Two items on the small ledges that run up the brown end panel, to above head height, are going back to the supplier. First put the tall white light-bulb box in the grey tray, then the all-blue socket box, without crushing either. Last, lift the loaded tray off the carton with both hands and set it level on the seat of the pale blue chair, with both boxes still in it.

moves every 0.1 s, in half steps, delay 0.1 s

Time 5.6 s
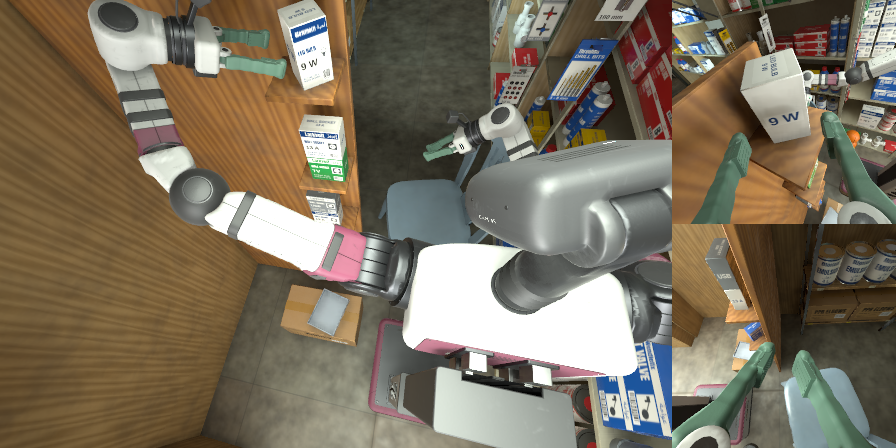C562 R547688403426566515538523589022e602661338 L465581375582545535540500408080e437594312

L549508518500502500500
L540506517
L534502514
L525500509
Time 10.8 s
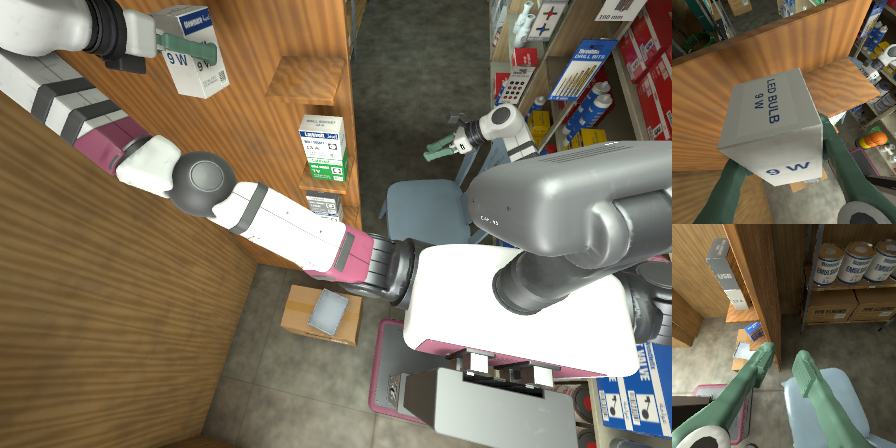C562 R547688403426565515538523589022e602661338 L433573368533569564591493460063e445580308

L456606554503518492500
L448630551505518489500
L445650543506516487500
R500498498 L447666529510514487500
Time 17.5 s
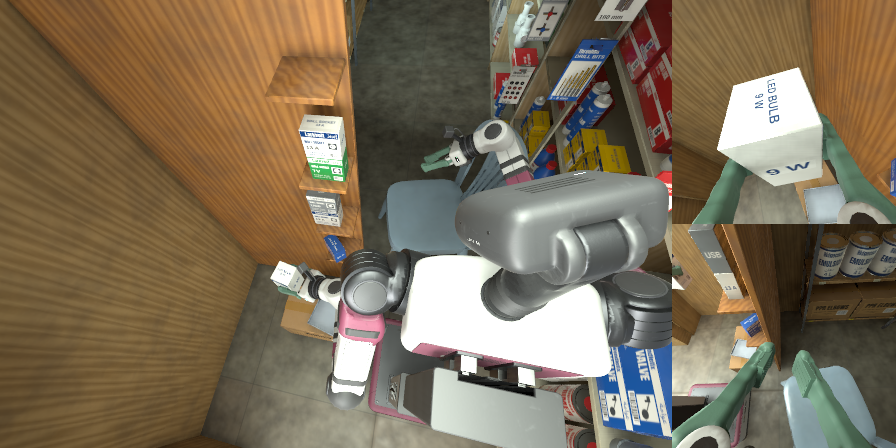C562 R547704403426565515538523589022e602676338 L433737324419545537541500591063e484696247

R500538500e500540500 L500538498e500540500
R502540498e500542500 L500540498e500540500
R502538498e500540500 L502538500e502540500
R500538500e500538500 L502538500e502540500
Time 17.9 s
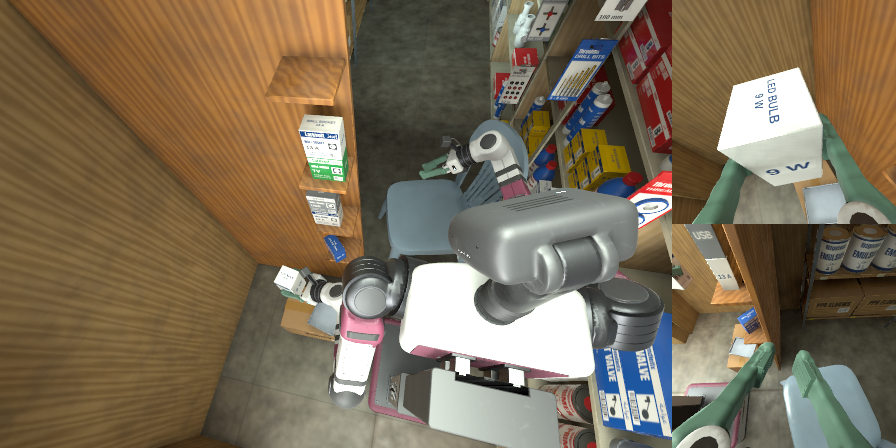C562 R547712403426566514538523589022e602683338 L433745324419545537541500591063e484702247

R500538502e500538502 L500538500e500540500
R500542500e500540500 L500540500e500540500
R500540500e500540500 L500540500e500540500
R500538500e500540500 L500538500e500540500
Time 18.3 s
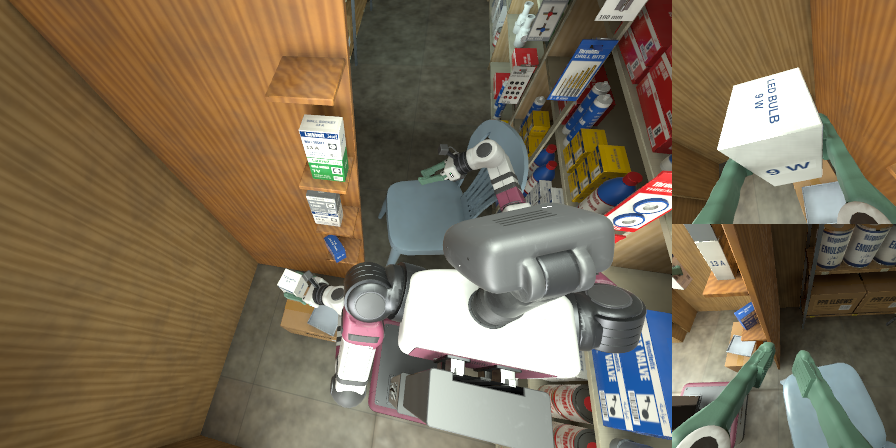C562 R547722403426566514538523589022e602694338 L434755324419545537541500591063e484713247

R500536500e500540500 L500536500e500540500
R500540500e500542500 L500540500e500540500
R500540500e500542500 L500540498e500540500
R500542500e500542500 L500542500e500542500
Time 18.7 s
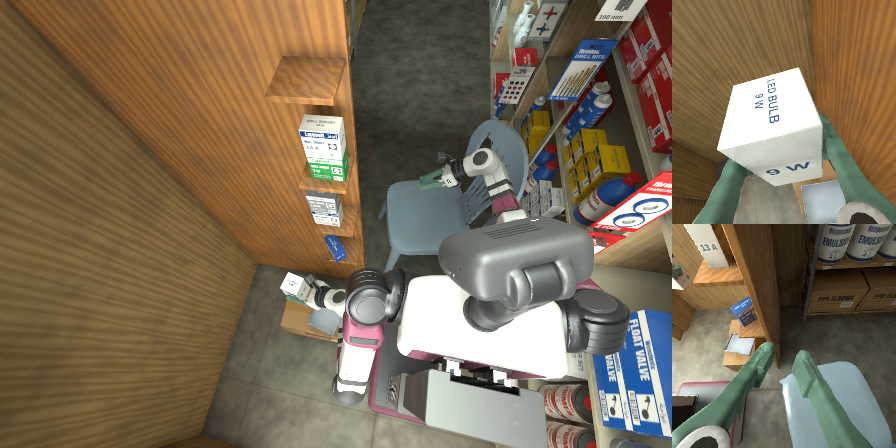C562 R547731403426566515538523589022e602703338 L434764324419545537541500591063e484722247

R500542500e500542500 L500542500e500542500
R502540500e500542500 L500540500e500542500
R502540500e500542500 L500538500e502542500
R500544498e500542500 L502542500e502542500
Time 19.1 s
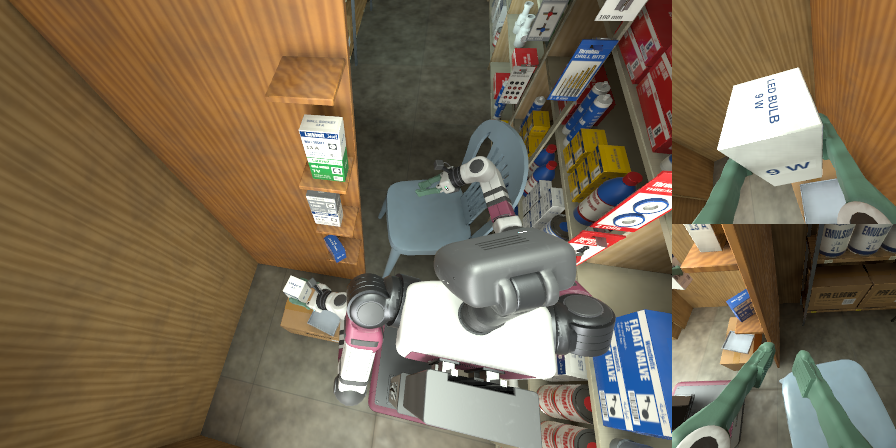C562 R547740403426566514538523589022e602712338 L433773324419545537541500591063e484732247

R500542498e500542500 L502542500e502540500
R500538500e500540500 L500540500e500540500
R500538500e500540500 L500540500e500540500
R500540500e500540500 L500538500e500540500
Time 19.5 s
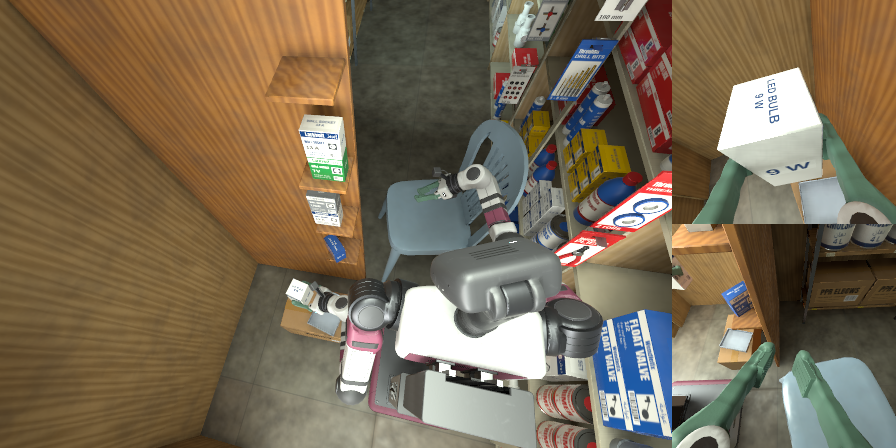C562 R547749403426566515538523589022e602721338 L434782324419545537541500591063e484741247

R500540500e500540500 L500538500e500540500
R500540500e500540500 L500540498e500540500
R500538500e500540500 L500540498e500540500
R500534500e500540502 L500534500e500540498
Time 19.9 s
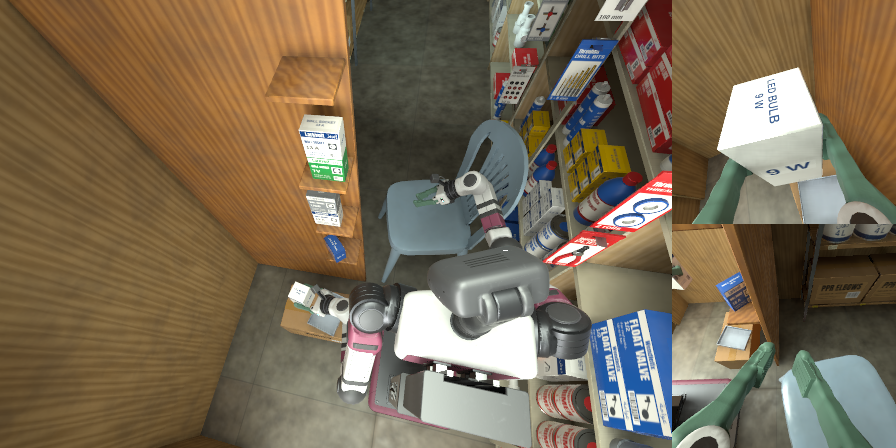C562 R547757403426566514538523589022e602728338 L434790324419545537541500591063e484747247

R500526500e502536502 L500526500e500538498
R502518500e502524502 L500518500e500526498
R502510500e500512500 L500510500e500512500
hold
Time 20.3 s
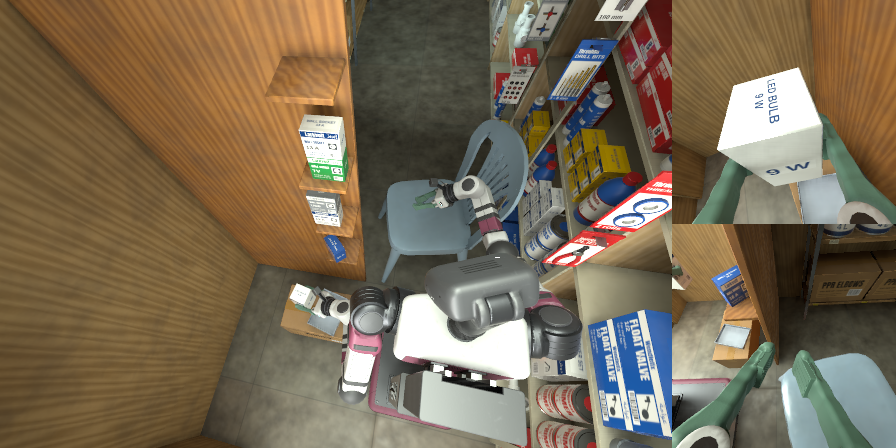C562 R547762403426566514538523589022e602736338 L433795324419545537541500591063e483755247

hold
hold
hold
R500502500
R500508500e500506500 L500506500e502508500
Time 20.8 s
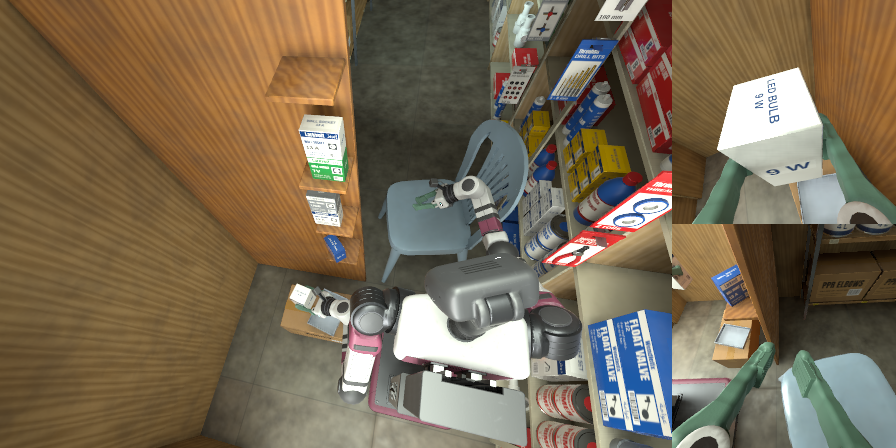C562 R547762403426566514538523589022e602736338 L433795324419545537541500591063e483755247

R500516500e500516500 L500516500e502516500
R500524500e500524500 L500524500e502524500
R500530500e500532500 L500530500e502532500
R500538500e500538500 L500538500e502540500
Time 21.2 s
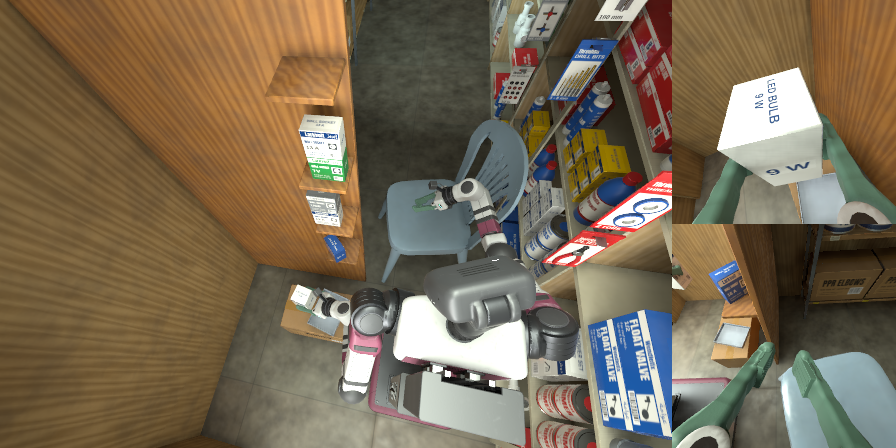C562 R547766403426566514538523589022e602739338 L433799324419545537541500591063e483758247

R500544500e500542500 L500546500e502542500
R500550500e500544498 L500552500e502544502
R500550500e500544498 L500548500e502542502
R500546500e500542500 L500544500e502542500
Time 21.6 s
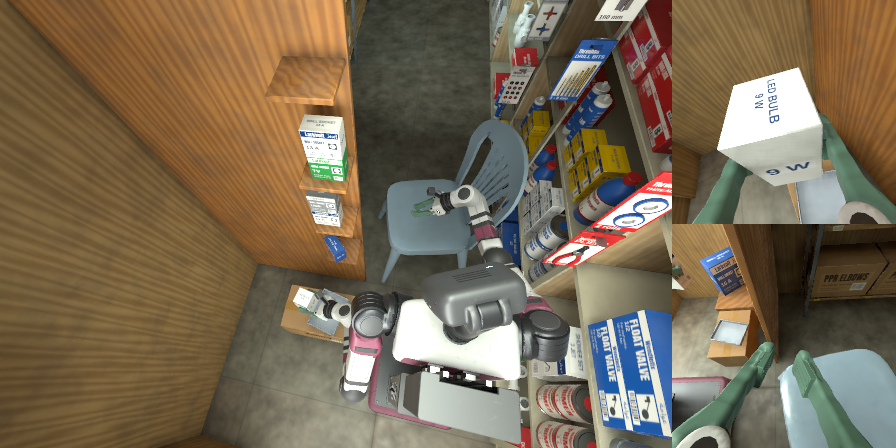C562 R547777403426566514538523589022e602748338 L433810324419545537541500591063e484767247

R500542500e500542500 L500542498e502542500
R500540500e500542500 L500540498e502542500
R500540500e500542500 L500540500e502542500
R500542500e500542500 L500542500e500542500
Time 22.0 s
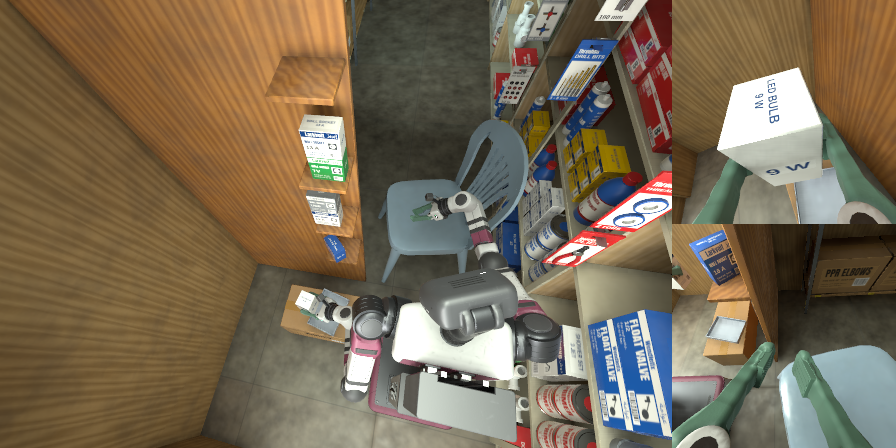C562 R547787403426565515538523589022e602759338 L433820324419545537541500591063e484779247

R500544500e500542500 L500544500e500542502
R500540500e500542500 L500540500e502542500
R500542498e500542500 L502540500e502542500
R500540500e500542500 L500540500e502540500
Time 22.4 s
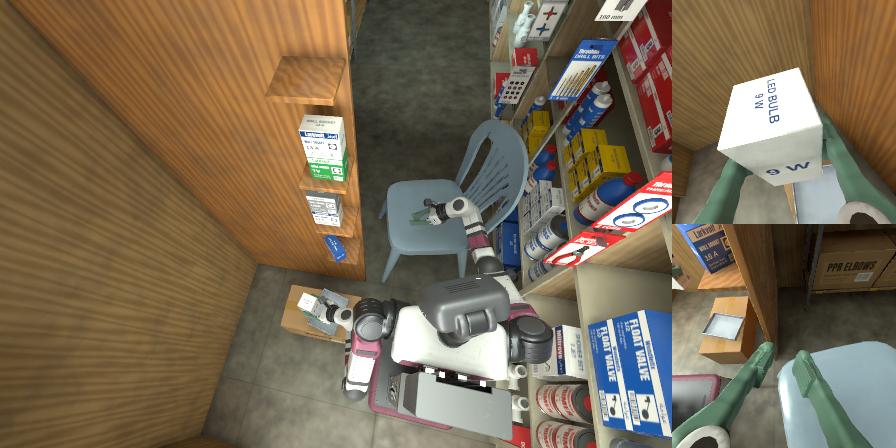C562 R547797403426566514538523589022e602769338 L434830324419545537541500591063e484788247

R500542500e500542500 L500542500e500542500
R502540500e500542500 L500542500e500542500
R502542500e500542500 L500542500e500542500
R500540500e500540500 L500538500e500542500
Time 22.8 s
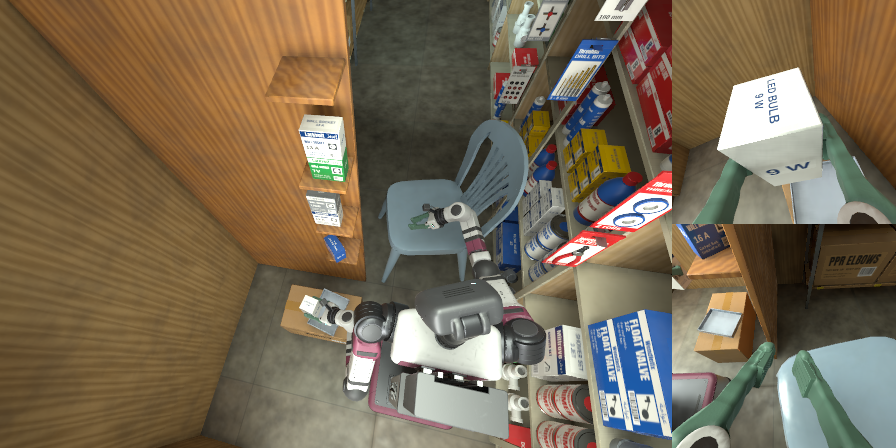C562 R547805403426566514538523589022e602776338 L434838324419545537541500591063e484795247

R500540500e500542500 L500540500e500542500
R500542500e500542500 L500542498e500542500
R500542500e500542500 L500542500e500542500
R500540500e500542500 L500540500e500542500
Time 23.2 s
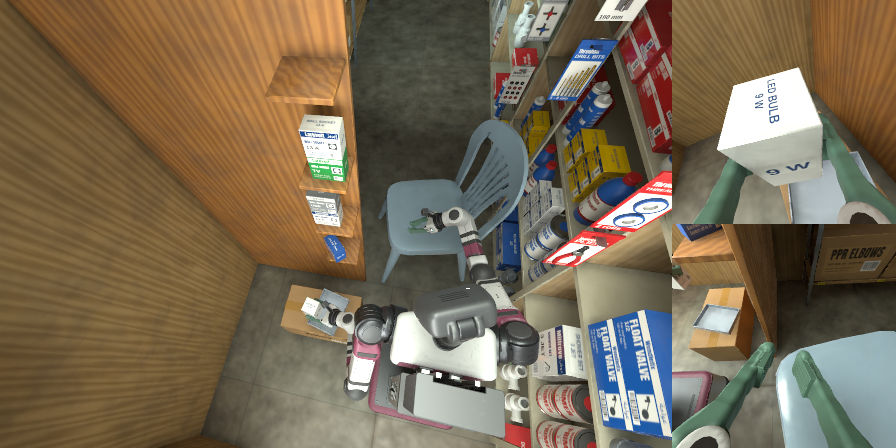C562 R547814403426566514538523589022e602785338 L433847324419545537541500591063e484805247

R500542500e500542500 L500542500e500542500
R500542500e500542500 L500542500e502542500
R500542500e500542500 L500540500e502542500
R500542500e500542500 L500542500e502542500
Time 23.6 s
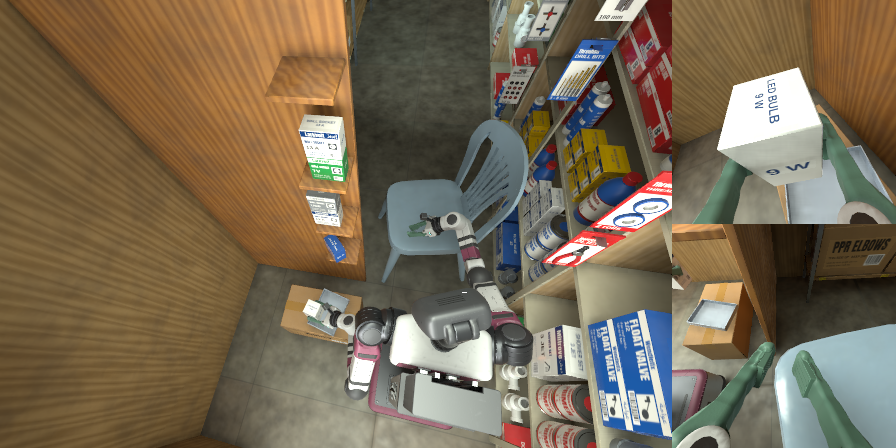C562 R547824403426566515538523589022e602796338 L433857324419545537541500591063e484816247

R500540500e500542500 L500542500e502542500
R500540500e500542500 L500540500e502542500
R500536500e500540500 L500536500e502540498
R500530500e500538502 L500528500e500538498
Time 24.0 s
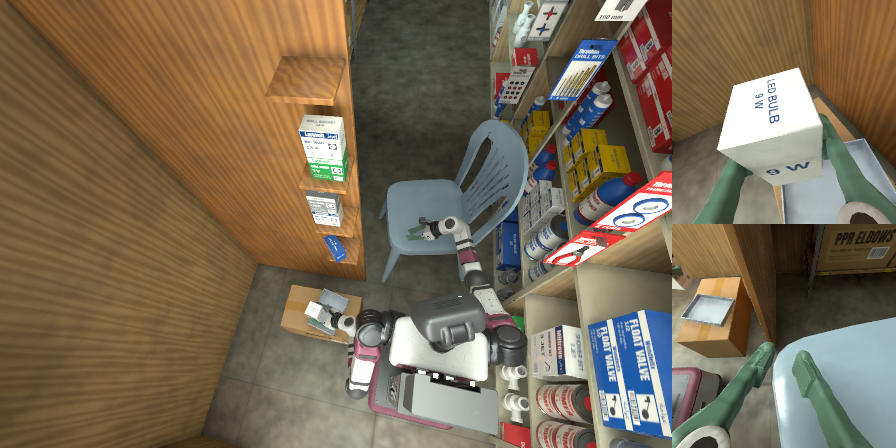C562 R547832403426566514538523589022e602803338 L433865324419545537541500591063e484823247

R500520500e500528500 L500520500e500528498
R500512500e500516500 L500512498e502514500
hold
L502502500
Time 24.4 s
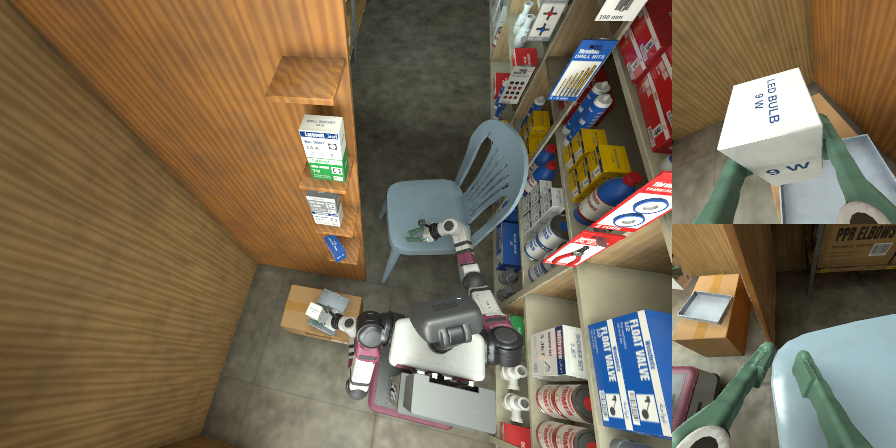C562 R547836403426566515538523589022e602809338 L433869324419545537541500591063e483829247

hold
hold
L498502500
L498512500
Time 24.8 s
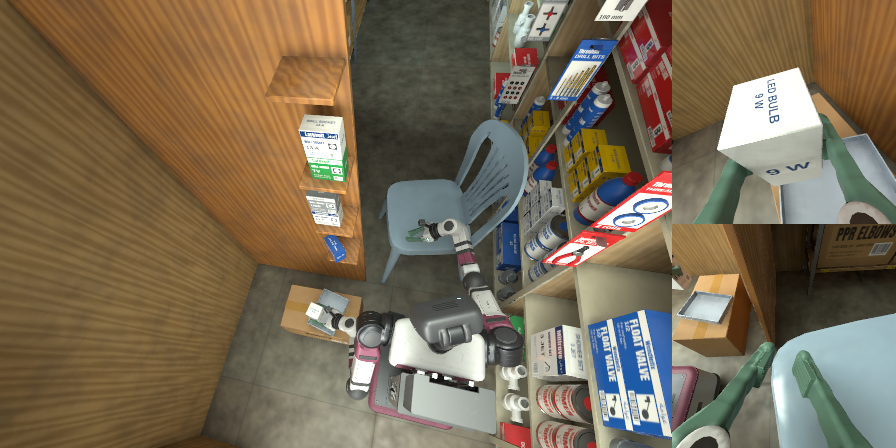C562 R547836403426566514538523589022e602809338 L434869324419545537541500591063e484829247

L500524498
L500542496500498500500
L498558498
L498568498
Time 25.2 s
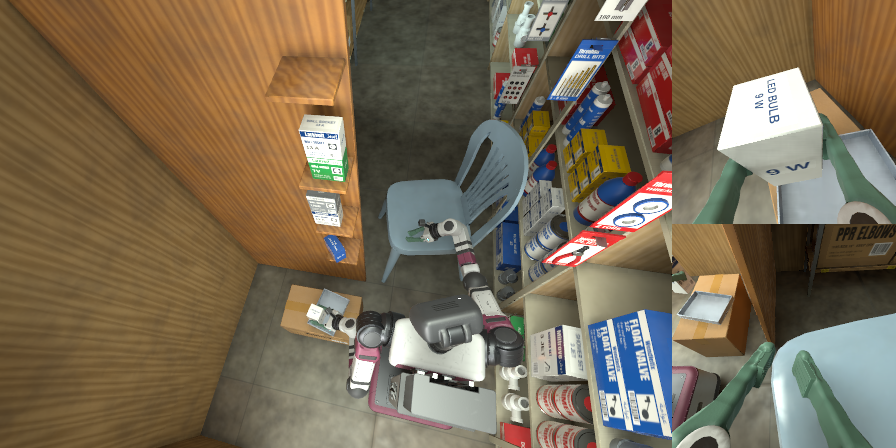C562 R547836403426566514538523589022e602809338 L433878324418545536540500592063e484831249

L500570500500500500500
L500566500
L500556500
L500542498
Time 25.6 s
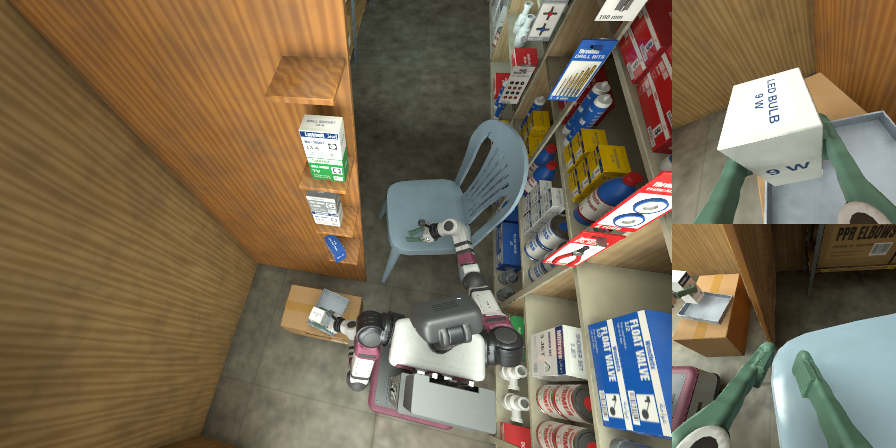C562 R547836403426566514538523589022e602809338 L433892324418544536540500592063e484835255

L502530500
L500520500
L500512500500500498518
L500506500
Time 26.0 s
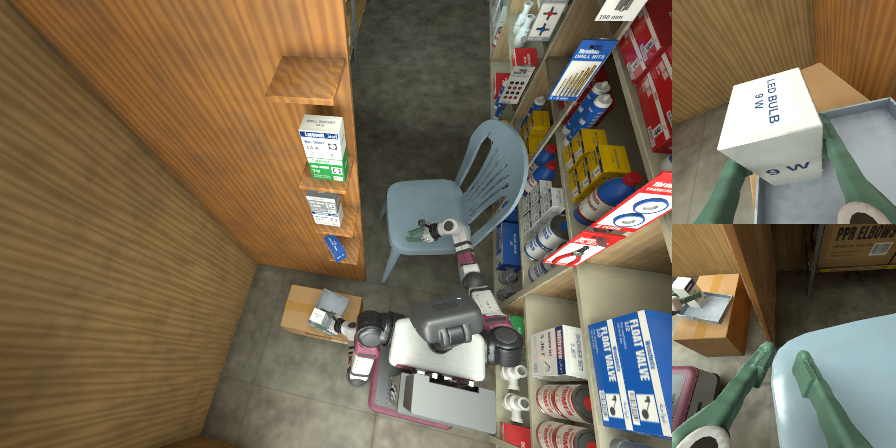C562 R547836403426566514538523589022e602809338 L433897324418545536540500592063e483836257

L500504498500500500500
hold
hold
hold
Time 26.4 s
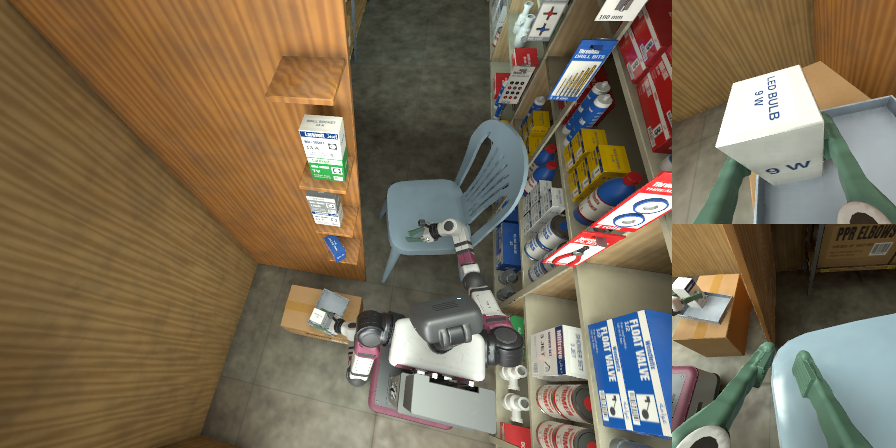C562 R547836403426566514538523589022e602809338 L433898324418545536540500592077e483836257

hold
hold
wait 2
L510496497
L519492492
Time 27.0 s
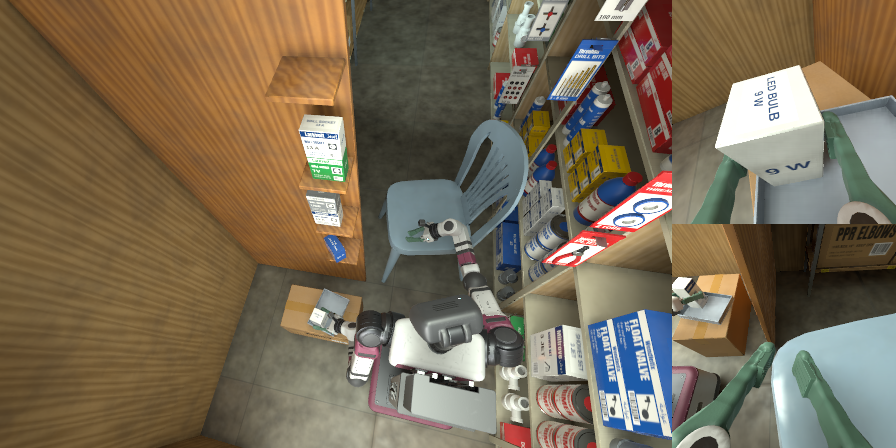C562 R547836403426566514538523589022e602809338 L433897324418545536540500592081e483836257

L531486486
L542480483
L548478478
L544478480500502498500
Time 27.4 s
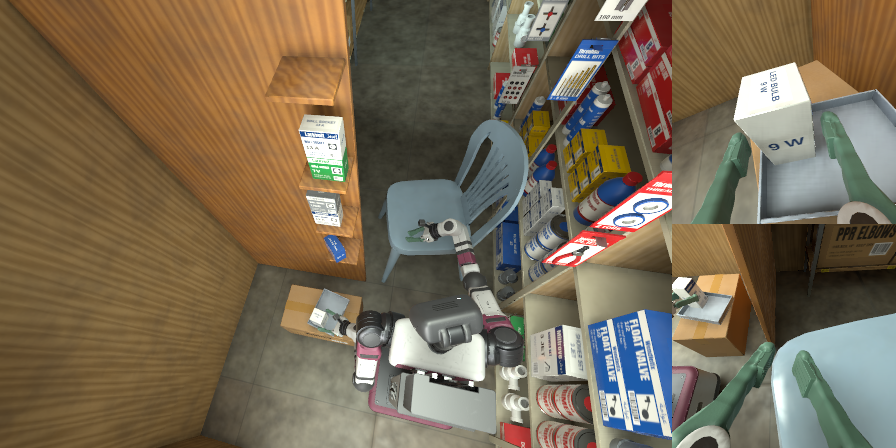C562 R547836403426566514538523589022e602809338 L441894320418545536540500592081e489835253

L532484486
L521490491500500500500
L509494495
L502498498
